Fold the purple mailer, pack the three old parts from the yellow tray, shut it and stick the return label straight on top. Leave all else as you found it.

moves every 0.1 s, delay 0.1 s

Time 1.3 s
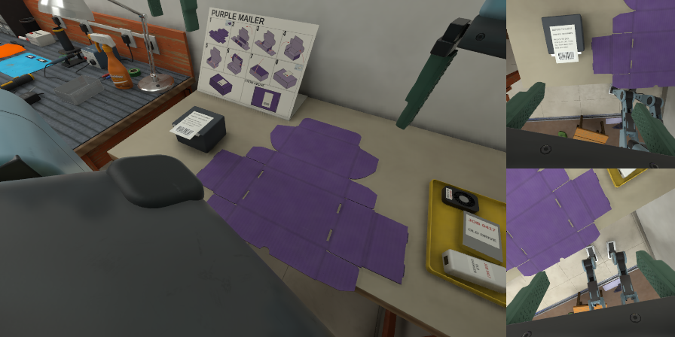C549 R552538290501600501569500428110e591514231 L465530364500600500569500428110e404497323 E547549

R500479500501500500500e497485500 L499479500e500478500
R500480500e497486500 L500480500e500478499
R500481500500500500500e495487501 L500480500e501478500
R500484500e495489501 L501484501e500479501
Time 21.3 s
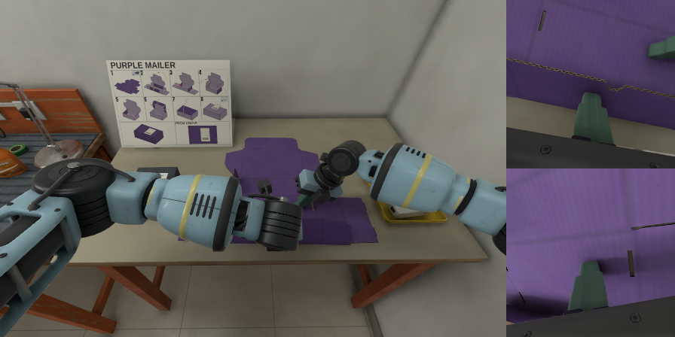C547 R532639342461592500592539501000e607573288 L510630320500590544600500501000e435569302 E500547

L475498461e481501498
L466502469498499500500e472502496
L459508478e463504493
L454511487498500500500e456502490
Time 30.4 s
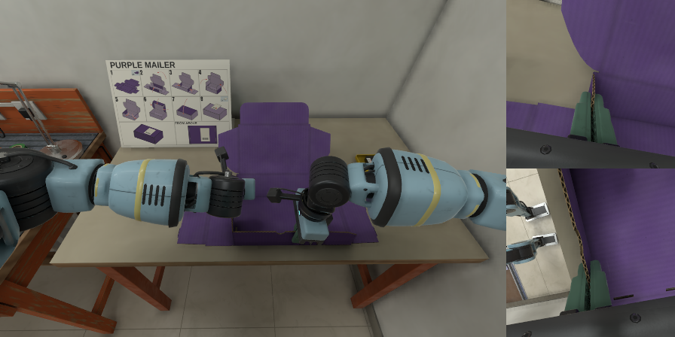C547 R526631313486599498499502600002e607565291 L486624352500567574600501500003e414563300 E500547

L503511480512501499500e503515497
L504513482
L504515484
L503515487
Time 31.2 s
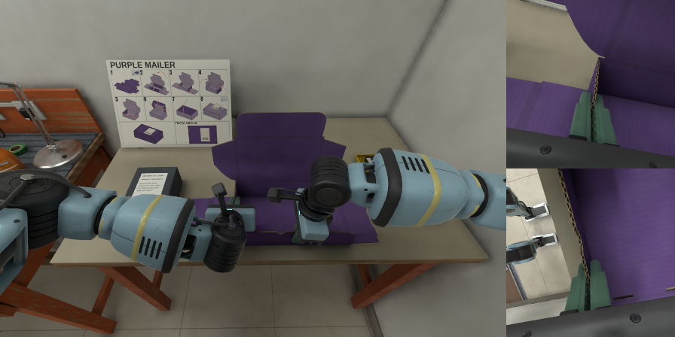C547 R526631313486599499499501600002e607565291 L486629343500553585600500500002e415572298 E500547

R499498504502502500519 L503505499498502500490
R500494503
R501477502501506500500e504486501
R504462500501512501500e509479499
R512465496502524501500
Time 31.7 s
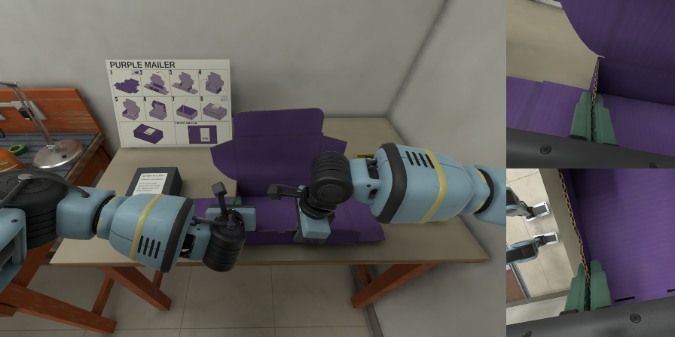C547 R527625313487599498504502600003e607563291 L488628342503555584600497498003e415572298 E500547

R522481490502537500508
R526496485501542499500
R527502486500542499489
R526508489499541500500
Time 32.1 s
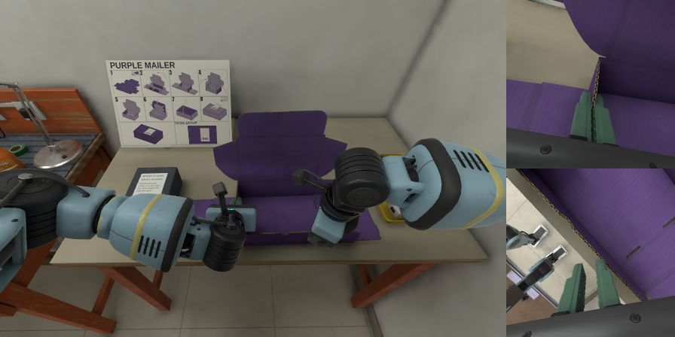C547 R535619308489599507553500585008e615560286 L487629342503555584600499498002e414571298 E500547

R526514493499541499494e517505483
R524519498499541499500e512507486
R522521502500541499500e509510488
R523524503499538499500e508511488
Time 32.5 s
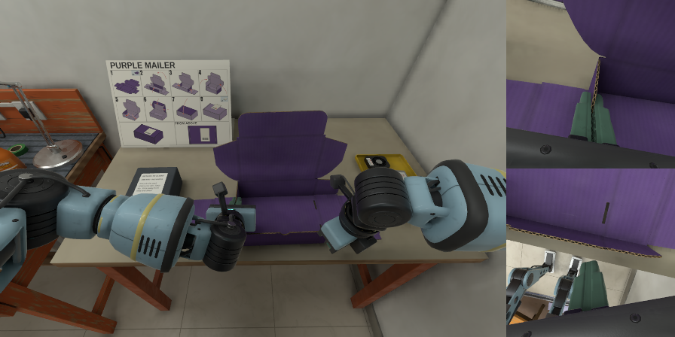C547 R546625306495599510592501539000e622562279 L488629342503555584600499498002e415571298 E500547

R523524504499532499500
R519515512500520500500
R512504521500507500500
R504498526
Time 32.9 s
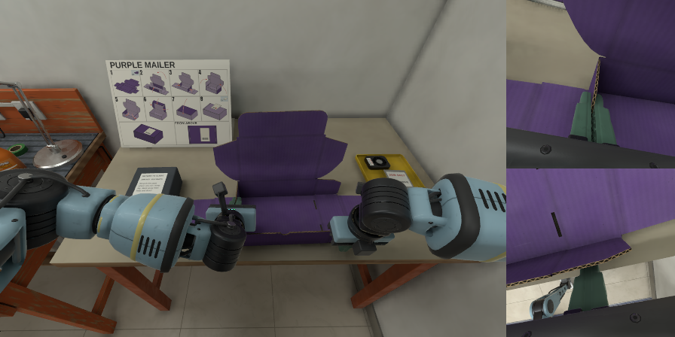C547 R555633310500599510600500500000e625566274 L488629342502555584600499498002e415571298 E500547

R496498528499499500500
R489498527
R483499524499500500500
R477499517
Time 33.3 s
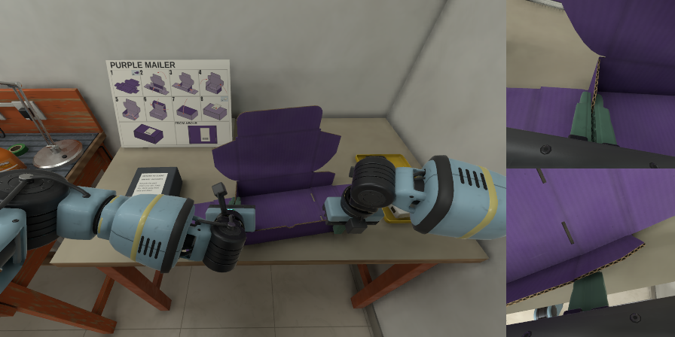C547 R553632321500600509600500501000e621566279 L487629342501554584600499499002e415572298 E500547

R472499511e478501519
R471500505
R471500499
R475501493
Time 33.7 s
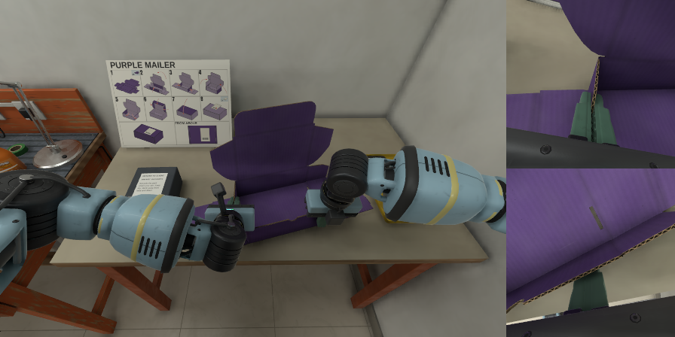C547 R543632324500600508600500501000e613567286 L486629343500554584600499500002e415572298 E500547

R480501489
R487502488
R493501489
hold
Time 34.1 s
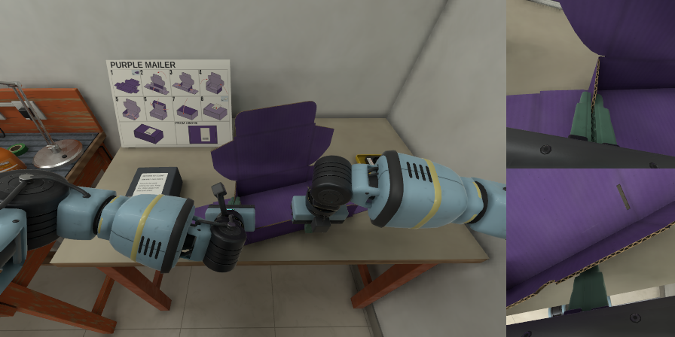C547 R535632320500600509600500501000e608569289 L487629343501554584600499500002e415572298 E500547

R500500501
R501500519
R504499535500500501500
R515499539500500505500
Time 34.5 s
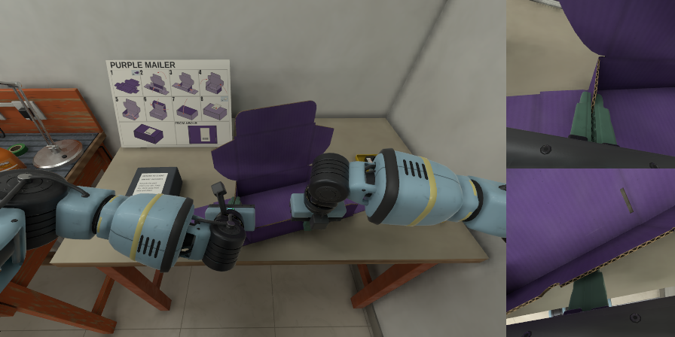C547 R535632324500600508600500501000e607569290 L487629343501554584600499499002e415571298 E500547

R525499535500500509500e517494490
R529499527499500516500e527496481
R528498520499499523500e532501474
R529499516499499525500
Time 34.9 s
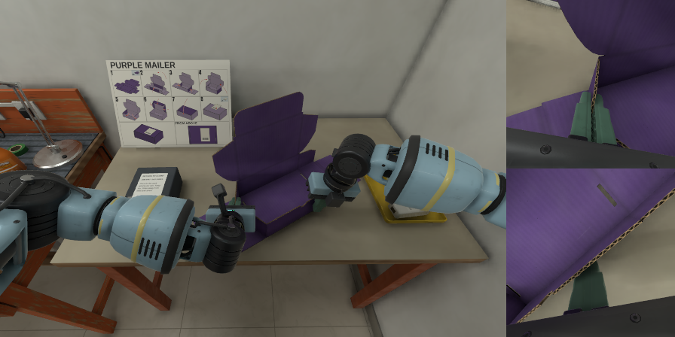C547 R545632337482598506598518501000e612568286 L487629343502553584600498499002e415572298 E500547

R530498514499500526500
R530498514499500526500
R530497514499500525500
R528496515499499525500
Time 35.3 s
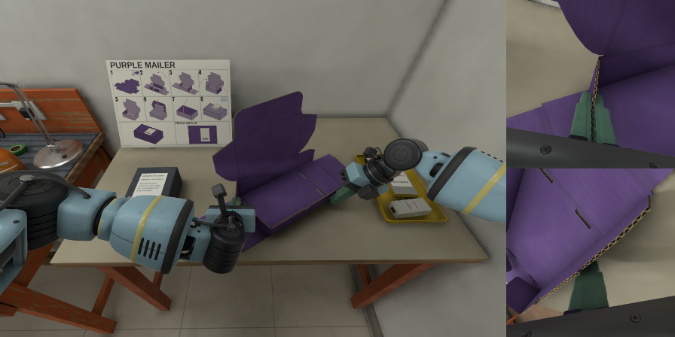C547 R558631343447585504585553501000e623571275 L487629342502553585600498499002e415572298 E500547

R526497518499499524500
R515499528500500518500
R501501536500500510500
R480503530
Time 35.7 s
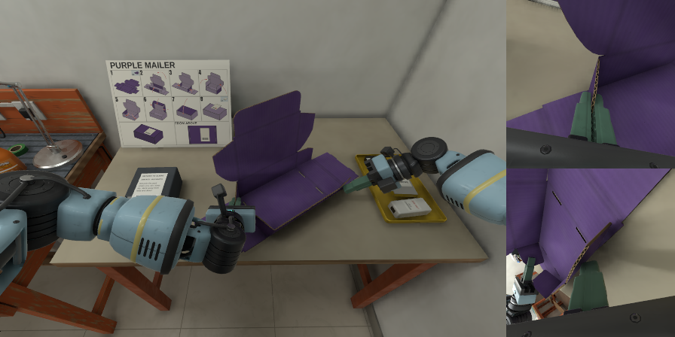C547 R567630355423564503564577500000e616578279 L487629342502554584600498499002e414572298 E500547

R464505517e477502519
R470505506
R486503501
hold
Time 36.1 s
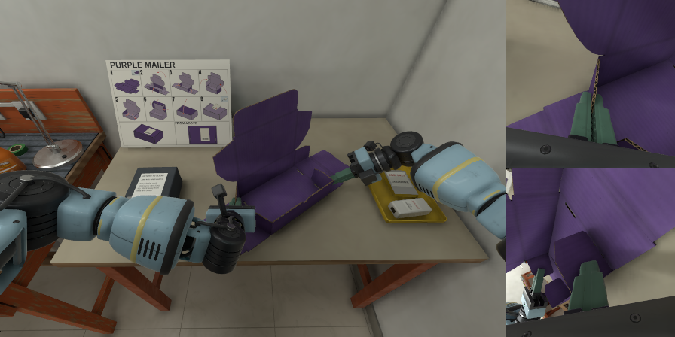C547 R557631359423564503564577500000e610578283 L487629342502553584600498499002e415572298 E500547

hold
R500502486
R503502473500500499500
R501503467502503498500
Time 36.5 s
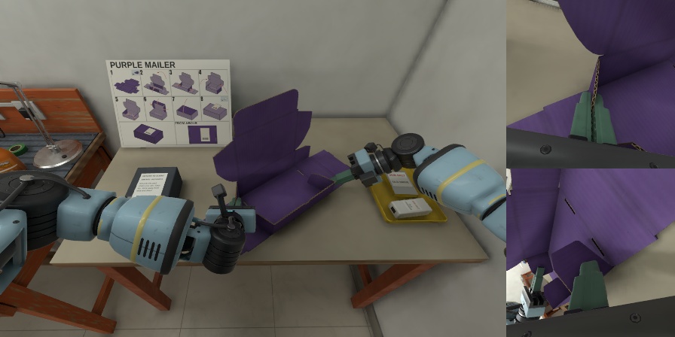C547 R558631356423564503564577500000e612578281 L487629342503554584600498498002e415572298 E500547

R493503468505505496500
R483502472506506492500
R477500478506507489500
R473500485507507488500e509486497
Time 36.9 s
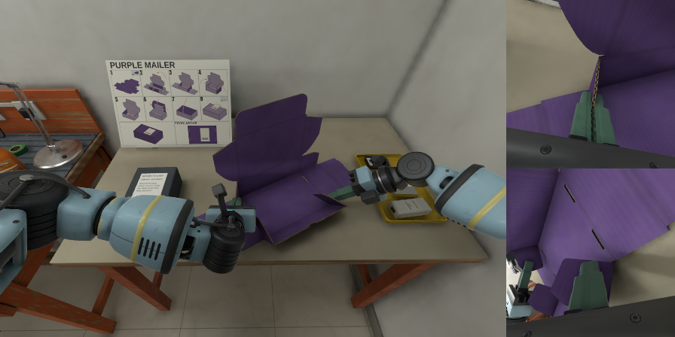C547 R553631344430570514570571501000e625578269 L487629342502554584600498498002e414572298 E500547

R471501492507506488500
R471501500507505489500
R474501505507505489500
R478500510507505490500
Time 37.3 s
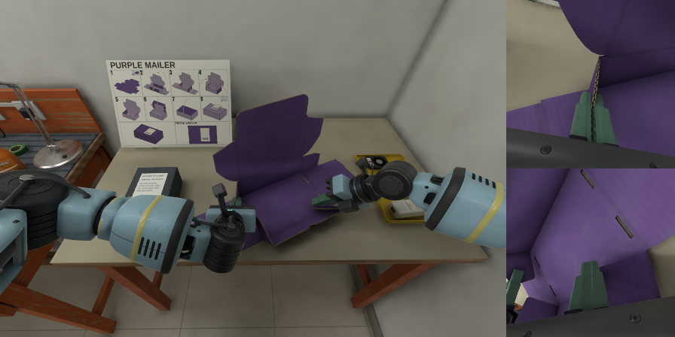C547 R541632341444578528581558501000e625574270 L487629342503554584600498498002e415572298 E500547

R482499514506505491500
R487500514505503493500
R491500512503502496500
R496500507502501498500
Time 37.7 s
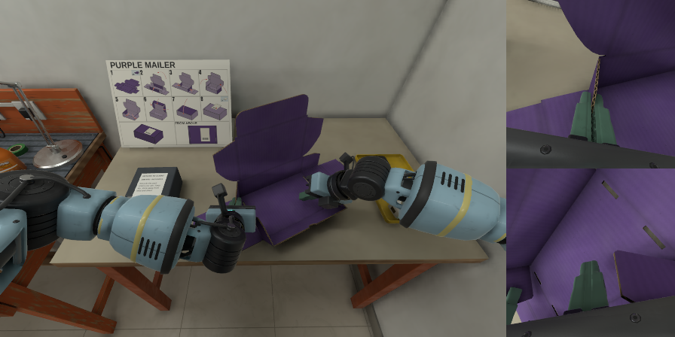C547 R534631346455581538588548501000e619575277 L488629342503554584600498498002e415572298 E500547

R500499501500500500500
R504495488497499504500
R507488478495498506500
R506473480496497503500
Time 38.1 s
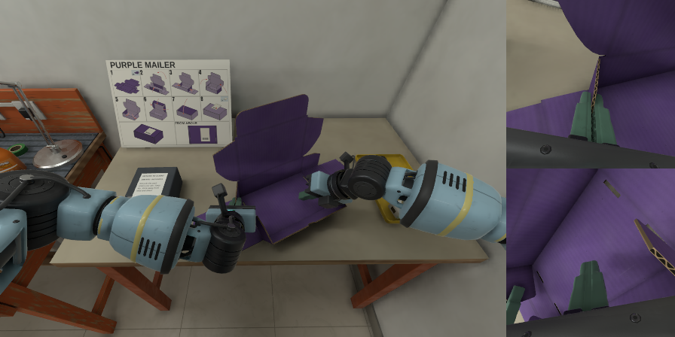C547 R535630344453581536587550500000e619575277 L488629342503554584600498498002e415572298 E500547

R506460488496498499500e511477499
R517462491494498493500
R532473490492497489510
R544486490491496488506
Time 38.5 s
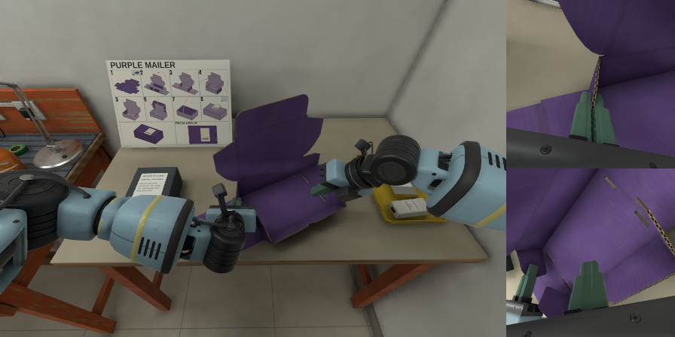C547 R541615338456585528589546499000e625567275 L488629342503554584600498498002e415572298 E500547

R550496492490497488505
R552502494490497488500 L498504500499499499500
R553505495491496488505 L497503500499499496500
R553509498491496488500e505491495 L496503500498500495500
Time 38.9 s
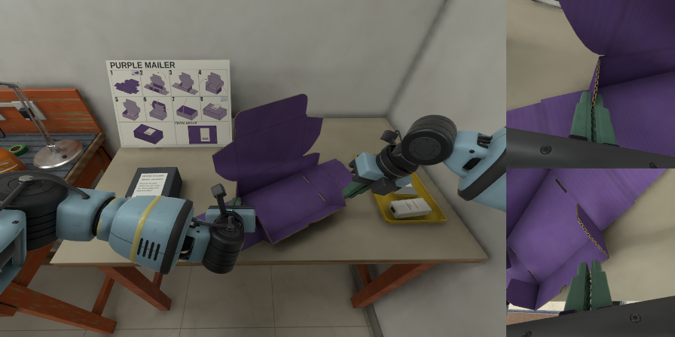C547 R562614335471595515596529499007e630560271 L487629342503553584600496498002e414572297 E500547

R551512501491497488503e502493499 L496503500498500494500
R547518503492498489500e500498501 L496503500499499495500
R541526504494498492500 L497503501499499496500
R526535503497499495500 L498503501499499498500
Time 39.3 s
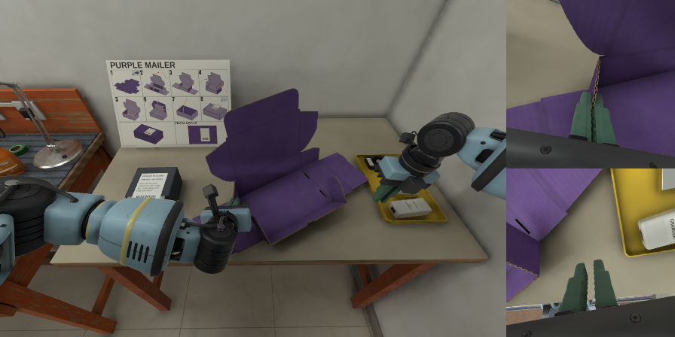C547 R583620335487599502599513501010e631558269 L486629342509553584599487498002e410573296 E500547

R510541502
R501529501
R500510501500500500503
hold
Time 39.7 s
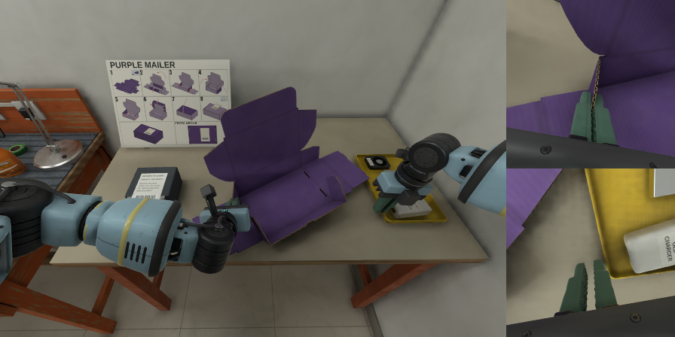C547 R588633336489599500599511501010e630563269 L486629342510553584599485498002e409573295 E500547

hold
hold
R500500500
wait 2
R498483497502495499500 L499503501499499502500
R496468495503488498500 L500502501499499504500
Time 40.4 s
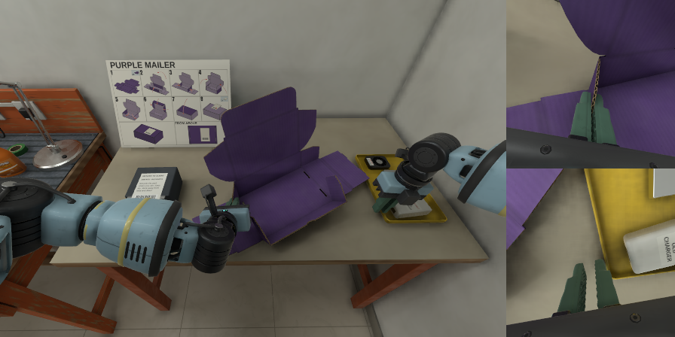C547 R588633336489599500599511501013e630563270 L486629342510553584599485498002e409573295 E500547

R493467494506479496500 L500502501499500506500
R489478494507471495500e505488496 L500501501500500506500
R484484494508468495500 L501501500500500506500
R481488494509468495506 L501501501500500507500e510496505
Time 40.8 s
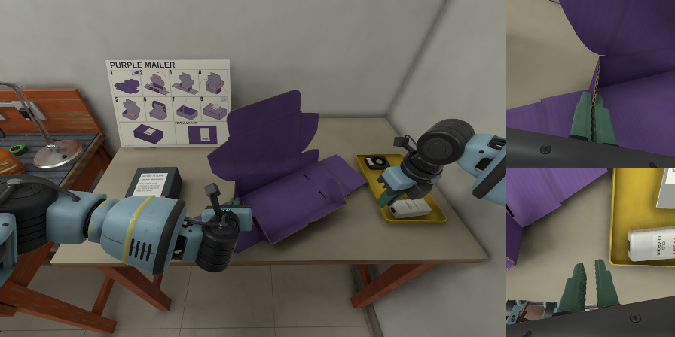C547 R585621334494600506595504531013e632558268 L487629342506554584600491498002e411573296 E500547

R478493494509468495500 L501501501500500506500
R477497494509468495510 L500500501500499504500
R475498494509468494500 L500500501
R476499494509468494514 L500500501500500502500
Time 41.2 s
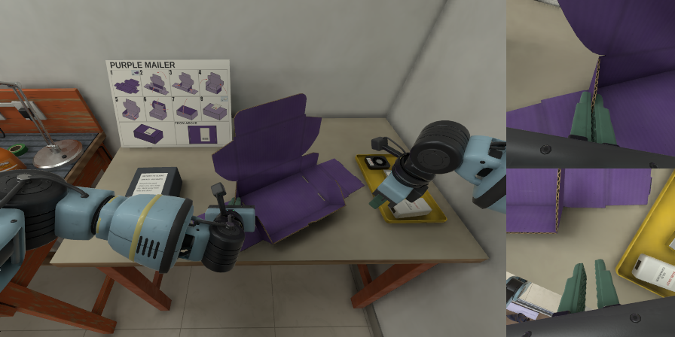C547 R576617331496598517570490571013e633557267 L487629342502555584600498499002e414572298 E500547

R475499494508468495500e498498503
R475499494508468495504
R475499494509468495500
R475501493509468495504
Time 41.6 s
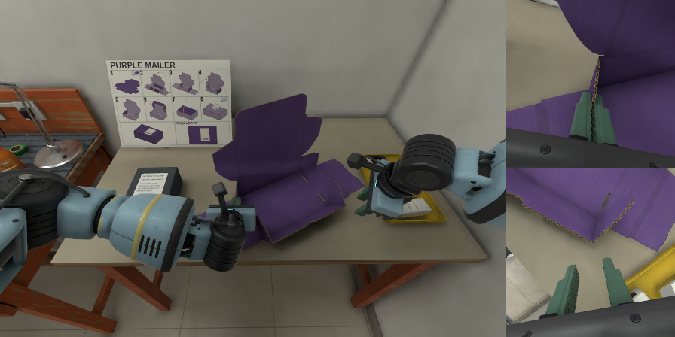C547 R565617329493596528527475593031e632557269 L487629343502555584600499499002e415572298 E500547

R475502494509468495500
R475505495508468495500
R473510496508471495500
R474513496507476496500e492505510
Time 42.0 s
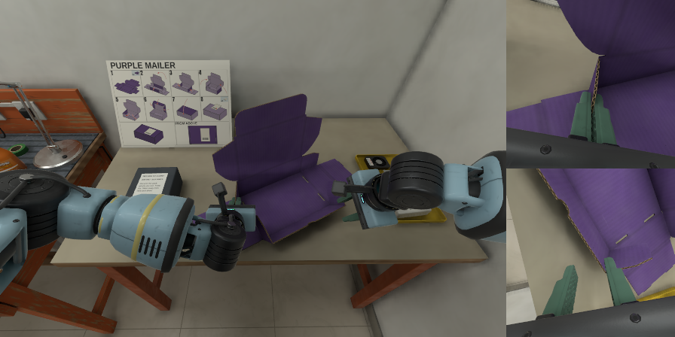C547 R554618326485592535479462590035e630558271 L487629343502555584600499499002e415572298 E500547

R483509497504486498500
hold
R500500500500499500500
hold
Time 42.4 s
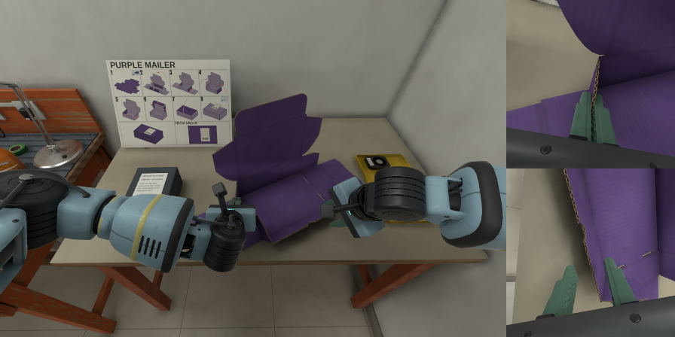C547 R547621324480590538458457580035e628560273 L487629342502555584600499499002e415572298 E500547

hold
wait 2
L500501499
hold
hold
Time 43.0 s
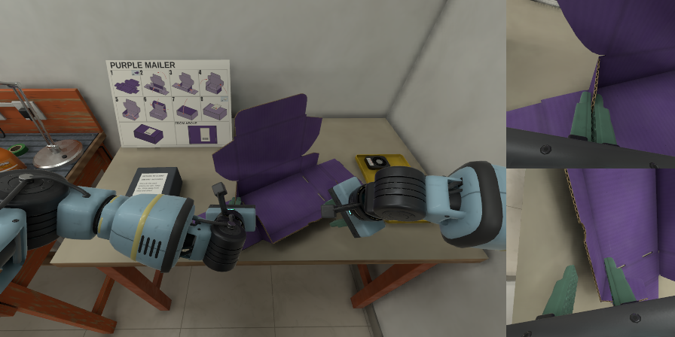C547 R547621324480591537458458580035e628560273 L487629342502555584600499499002e415572298 E500547

hold
R494511504
R489522508500500500496
R490527511
